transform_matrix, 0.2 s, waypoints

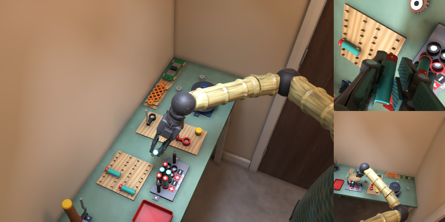R 716 -60 137, 21 42 -88, -92 -23 -33, 20. Base. Camera 274 501 1195, 37 -53 -76, -82 -57 0
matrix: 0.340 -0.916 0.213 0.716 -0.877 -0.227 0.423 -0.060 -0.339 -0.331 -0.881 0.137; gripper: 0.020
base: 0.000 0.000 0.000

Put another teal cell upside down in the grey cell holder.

matrix: 0.171 -0.969 0.180 0.700 -0.858 -0.057 0.511 -0.072 -0.484 -0.241 -0.841 0.144; gripper: 0.011
